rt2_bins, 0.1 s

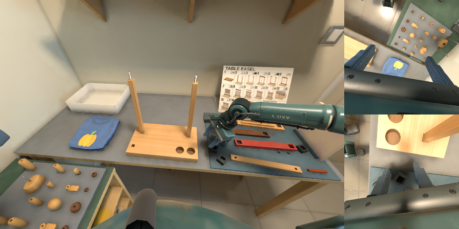R 448 -242 100, 16 28 -95, 98 9 19, 50. L 290 300 409, 0 0 -100, 0 100 0, 110. Base. Camera 112 -14 575, 74 -13 -66, -17 -99 0

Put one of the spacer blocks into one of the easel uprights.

0 123 126 128 114 126 133 139 128 128 128 128 128 128 0 128 128 128
